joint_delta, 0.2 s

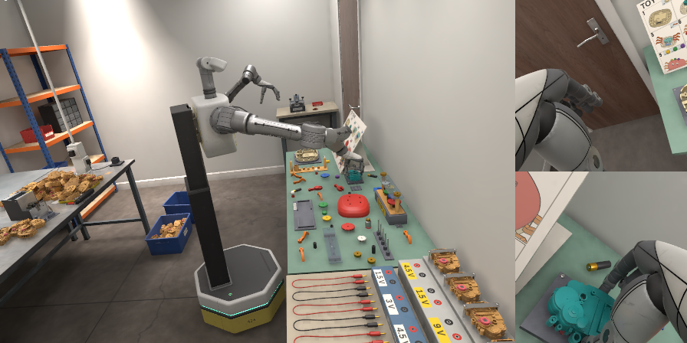R joints 62 51 -73 82 -138 62 -102, 710 -251 39, 0 0 -100, 94 -34 0, 35, tips 13 14 134, 17 83 135, 7 47 77, -11 44 69. L joints 14 74 18 133 74 -97 40, 499 453 378, 0 0 -100, -100 0 0, 104, tips 9 10 133, 25 -112 135, 7 -113 135, -11 -113 131. Torso joints 764. Base. Camera -144 -1706 807, 20 90 -38, 95 -27 -15

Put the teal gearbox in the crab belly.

R502502501503502502499485t502529495i502471493m500500498r500500497 B500500500
